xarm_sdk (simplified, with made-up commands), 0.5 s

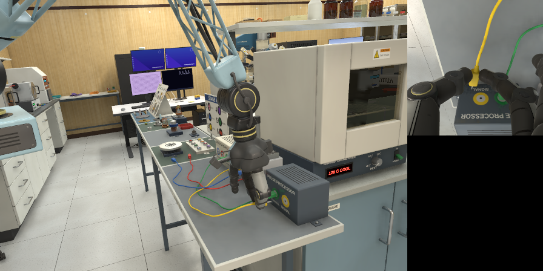R 600 -386 937, 13 -7 -99, 42 91 -1, 8, tips 0 -16 175, 30 94 176, 0 15 177, -30 97 176. Camera 100 -828 1308, 59 76 -27, 78 -62 -8
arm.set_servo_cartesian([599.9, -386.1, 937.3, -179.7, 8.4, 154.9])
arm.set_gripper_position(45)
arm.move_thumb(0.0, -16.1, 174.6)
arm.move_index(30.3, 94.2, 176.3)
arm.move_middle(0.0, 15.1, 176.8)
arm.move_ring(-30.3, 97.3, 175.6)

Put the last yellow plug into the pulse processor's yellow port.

arm.set_servo_cartesian([639.5, -391.7, 917.6, -179.9, 8.6, 169.4])
arm.set_gripper_position(0)
arm.move_thumb(0.0, 12.3, 159.7)
arm.move_index(30.3, 93.9, 176.4)
arm.move_middle(0.0, -27.8, 149.9)
arm.move_ring(-30.3, 97.2, 175.7)
